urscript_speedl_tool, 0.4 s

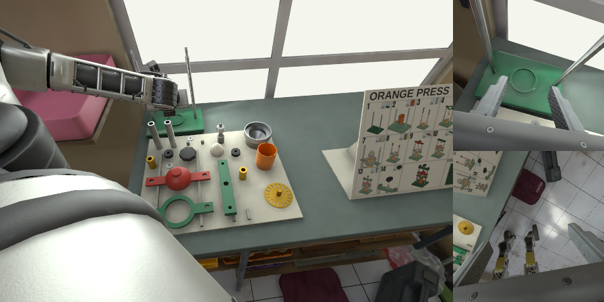R 466 137 130, 0 100 0, 75 0 -66, 110. L -179 403 565, -17 66 73, 98 1 22, 60. Base. Head 41 48. Camera 544, 0 74 67, 100 0 0

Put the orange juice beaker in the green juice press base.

speedl(in_tool([0.000, 0.000, 0.000, 0.00, 0.00, 0.00]), a=5) # right
rq_move(0) # right
speedl(in_tool([-0.112, 0.180, -0.105, -0.09, -0.47, 0.12]), a=5) # left
rq_move(89) # left
set_base([0.000, 0.000, 0.000])
set_head([0.00, 0.00])
